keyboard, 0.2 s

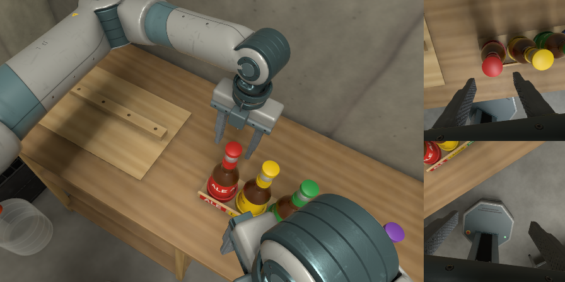R 100 463 41, 0 100 0, 37 0 -93, 128. L 108 554 357, 0 100 0, 87 0 -49, 67. Base. Camera 848, 9 83 55, 99 -10 0

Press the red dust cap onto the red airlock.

L> a18 r18 s33 z23
